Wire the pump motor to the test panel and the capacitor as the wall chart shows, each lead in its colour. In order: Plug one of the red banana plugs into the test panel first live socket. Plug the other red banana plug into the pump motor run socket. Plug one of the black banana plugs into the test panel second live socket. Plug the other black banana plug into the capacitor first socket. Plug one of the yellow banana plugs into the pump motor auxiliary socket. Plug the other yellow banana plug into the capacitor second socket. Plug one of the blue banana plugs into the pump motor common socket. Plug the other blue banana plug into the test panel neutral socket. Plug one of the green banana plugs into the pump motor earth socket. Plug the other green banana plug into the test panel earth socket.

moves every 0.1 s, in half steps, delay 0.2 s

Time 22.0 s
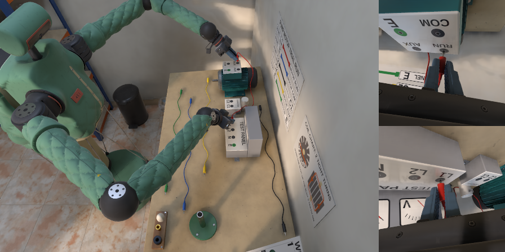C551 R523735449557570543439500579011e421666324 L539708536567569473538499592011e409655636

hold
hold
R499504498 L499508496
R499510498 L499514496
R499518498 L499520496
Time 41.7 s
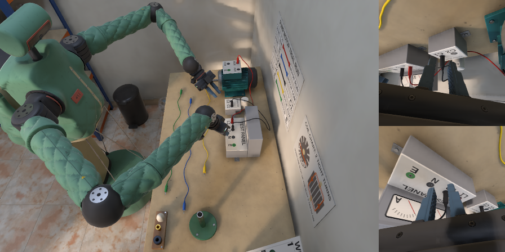C551 R511731426533593518424515563021e416653319 L506731495556574461573479565023e419667628

R466504451454478527500 L461486582548524523500
R462508446454480525500e529470541 L469494587548524523500e497452499
R454514442453480523500e527472539 L477502597548524523500e501460496
R451518439454480525500e525480534 L483510603548522523500e502470493
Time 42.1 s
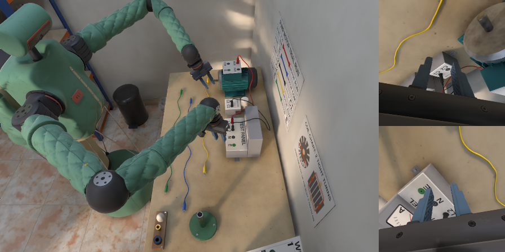C551 R504732415514598488412517544031e420645325 L498729513537591483587472541035e416652630

R447522434454480525500e525486534 L487520606548524523500e507478489
R444526433454480525500e525492534 L490530605550524523500e514484485
R446532438454480525500e528498539 L494540598550524521500e525492474
R453536444454480525500e533504546 L496548586548524521500e535498467
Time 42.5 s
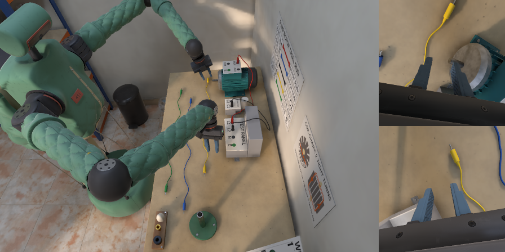C551 R495737403502592461405514527031e423641329 L496732533523597507595476518035e414647631

R462536458460482520500e537510551 L500548566543520519500
R474534473469486515500 L500546542532514514500
R483528483481492511500 L499538522522510509500
R490520491489496506500 L499528509
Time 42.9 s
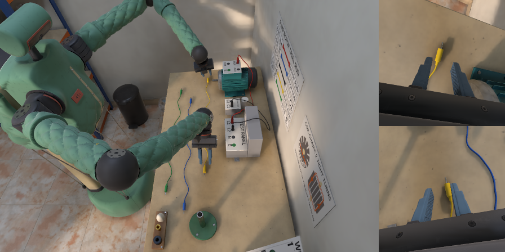C551 R485745393496574433400502509031e429640337 L495744551512592537599489495035e420646626

R494510496 L497514503504502501500
hold
hold
hold
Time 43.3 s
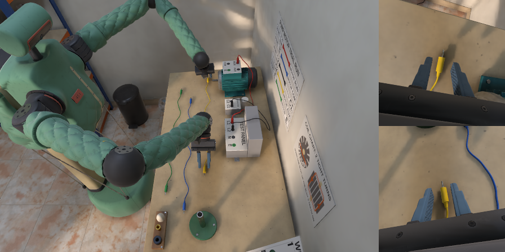C551 R484748392495570429400500507031e430641339 L496749552511590542599491492035e422647624

hold
hold
R499498498 L499496496
hold
R499498496
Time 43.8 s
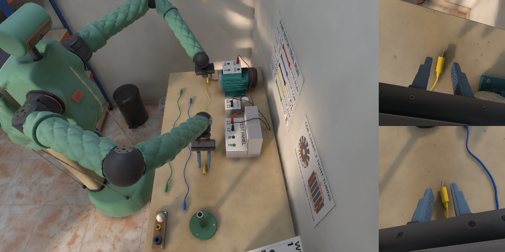C551 R484749392495570429400500507031e430641339 L496749552511590542599491492035e422647624

hold
hold
hold
R498512501500500500491 L497510499500500500492
R498524501 L497524499
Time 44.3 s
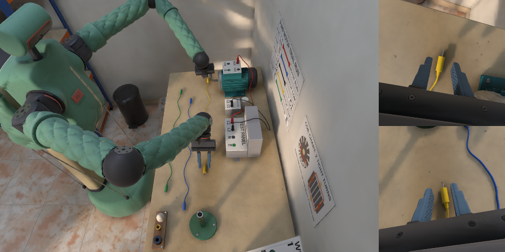C551 R484749391495570429400500507031e430641339 L496749552511590542599491492035e422647624

R497526499 L497526499
R497520499 L497520499
R497510499 L493510498501498504500
R497502499 L491504499501498508500
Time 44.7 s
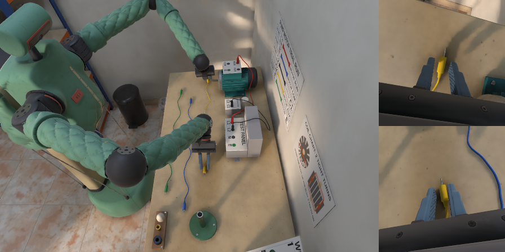C551 R484754392495570429400500507022e431645340 L496754552511590542599492492027e423650623

L493500498500500511500
L493498498501500510500e517502481
R499500498 L493498498500500506500
hold
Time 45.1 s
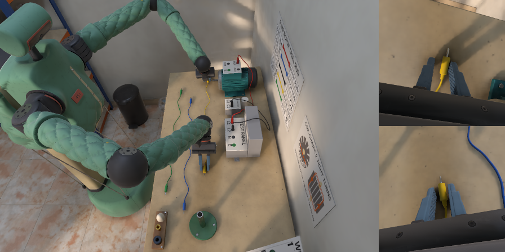C551 R484755392495570429400500507022e431645340 L495755552506591542600497493027e424651622

hold
R497498499502500499478 L498496501502500499474
hold
R499498496500500500500
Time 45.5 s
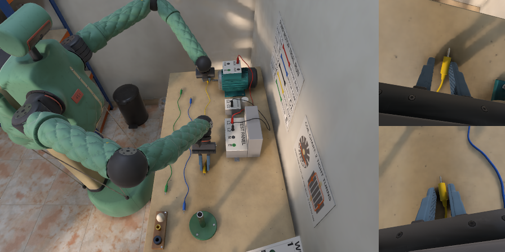C551 R484755392495570429400500507022e431645340 L494755552503591542600500493027e424650621

hold
R497498499
hold
hold
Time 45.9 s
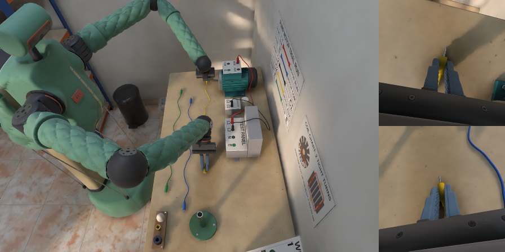C551 R484755391495571429400500507011e431645340 L494755552504590542600499493012e424650621

hold
R497488499 L499484498
R497476499 L499468498
R498458501501502497500e499482503 L499446496498500501500
R499440503503504497500e496474501 L499426496495498498500
R498422507506506494500e488470491 L505400496490494495500
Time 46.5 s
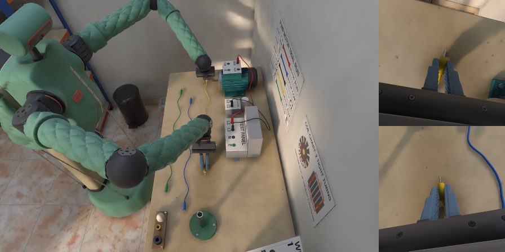C551 R484751392495571430400500507011e430642339 L494751552503591542600500493012e423648623

R497412510511510490500e481466483 L509386495485492495500
R499408515514514486500e479466482 L514380493480490492500
R500406523516516484500e479468484 L518380491475486490500e473474520
R502408531517516481500e483474489 L524384489473486488500e476478517
